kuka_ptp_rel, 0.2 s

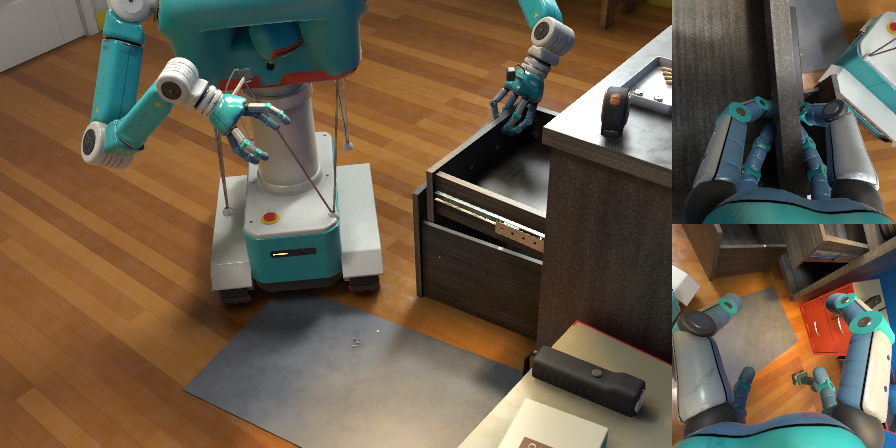R joints 51 24 -27 128 58 -84 81, 424 3 616, 14 76 -64, 99 -16 3, 102, tips 0 -58 123, 58 0 123, 0 58 123, -58 0 123. L joints -39 66 37 111 -65 62 -112, 295 503 515, 31 -53 -79, -13 -85 51, 21, tips 0 17 122, 17 0 123, 0 -17 123, -17 0 122. Torso joints 90. Camera 1903 156 1508, -80 -2 -60, 4 100 -9

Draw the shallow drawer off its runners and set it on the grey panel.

R: PTP_REL {A1 5.57, A2 -5.40, A3 -8.84, A4 -1.97, A5 -9.52, A6 -2.26, A7 3.11}
R: GRIP(102.2)
L: PTP_REL {A1 -4.08, A2 -3.22, A3 1.54, A4 6.26, A5 -2.14, A6 -1.80, A7 1.68}
L: GRIP(6.8)
